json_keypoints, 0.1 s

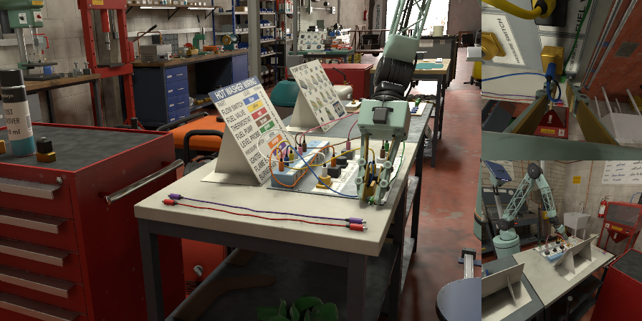R 712 -254 894, 60 10 -80, -17 99 0, 26. Base. Camera 1791 190 1315, -75 -59 -28, -61 79 -3
{"arm": {"points": [640.3, -266.0, 989.1, 715.7, -276.2, 893.5, 708.1, -231.3, 893.6]}, "base": [0.0, 0.0, 0.000]}

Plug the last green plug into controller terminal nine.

{"arm": {"points": [637.4, -265.2, 983.2, 712.7, -275.7, 887.6, 705.1, -230.8, 887.5]}, "base": [-0.1, 0.0, 0.000]}
